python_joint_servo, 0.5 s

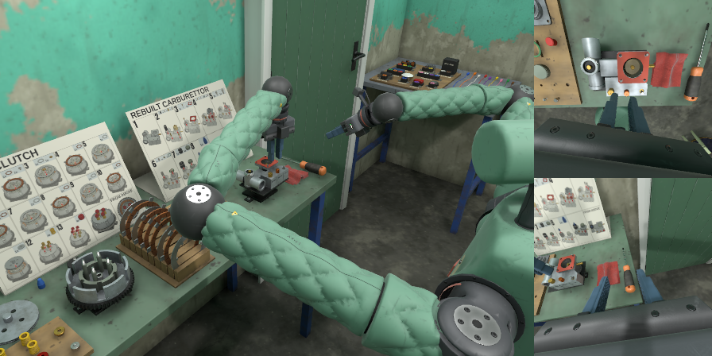R joints 133 74 -116 136 61 -69 -111, 666 -342 1016, 79 -1 -62, -1 -100 0, 48. L joints 100 14 -82 89 -81 100 -118, 755 -135 983, 0 0 -100, -25 -97 0, 19. Torso joints 452. Base. Camera 49 835 1626, 52 -68 -52, -79 -61 2
right.servo_j([2.315, 1.288, -2.016, 2.380, 1.067, -1.210, -1.936])
right.gripper.move(0.048)
left.servo_j([1.747, 0.242, -1.428, 1.549, -1.410, 1.753, -2.064])
left.gripper.move(0.019)
torso.move(0.452)
base.move(0.000, 0.000, 0.000)

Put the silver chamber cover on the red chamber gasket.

right.servo_j([2.315, 1.289, -2.017, 2.380, 1.067, -1.209, -1.936])
left.servo_j([1.731, 0.326, -1.444, 1.473, -1.446, 1.759, -2.126])
left.gripper.move(0.038)
